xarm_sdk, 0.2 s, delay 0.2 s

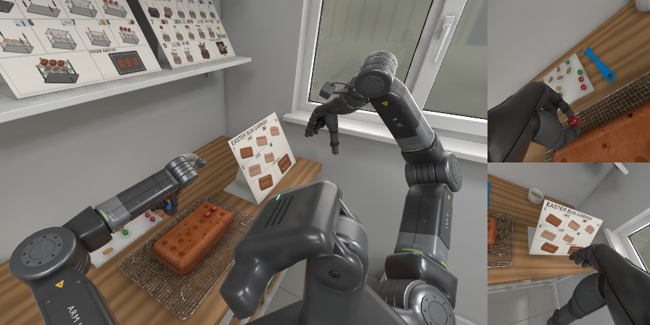R 422 -278 389, 0 0 -100, 100 0 0, 96, tips 15 -12 123, 21 106 124, 4 106 125, -13 107 122, -28 104 102. L 578 162 140, 0 0 -100, -78 -63 0, 6, tips 15 -32 124, 16 -61 125, 7 -45 63, -10 -42 56, -22 -42 51. Base. Camera -51 145 679, 79 -32 -52, -37 -93 0
right.set_servo_cartesian([421.7, -278.1, 388.6, -180.0, -0.1, 89.9])
right.set_gripper_position(850)
right.move_thumb(14.9, -12.0, 123.1)
right.move_index(21.1, 105.6, 124.2)
right.move_middle(4.0, 106.3, 125.3)
right.move_ring(-12.5, 106.7, 121.6)
right.move_little(-28.1, 104.4, 102.2)
left.set_servo_cartesian([577.5, 162.1, 140.4, -179.9, 0.1, -51.2])
left.set_gripper_position(54)
left.move_thumb(15.2, -31.9, 123.9)
left.move_index(16.4, -60.9, 125.2)
left.move_middle(6.9, -45.0, 62.8)
left.move_ring(-9.8, -42.2, 56.2)
left.move_little(-22.0, -41.9, 50.8)
base.move(0.0, 0.0, 0.0)

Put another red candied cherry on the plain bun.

right.set_servo_cartesian([421.5, -278.9, 388.8, -180.1, 0.0, 89.9])
left.set_servo_cartesian([549.5, 74.7, 132.0, -179.9, 0.2, -53.7])
left.set_gripper_position(0)
left.move_thumb(16.1, -42.1, 121.0)
left.move_index(17.7, -50.9, 122.0)
left.move_middle(6.9, -45.1, 62.7)
left.move_ring(-9.8, -42.4, 56.1)
left.move_little(-21.7, -41.9, 50.7)
base.move(0.1, -0.2, 0.0)
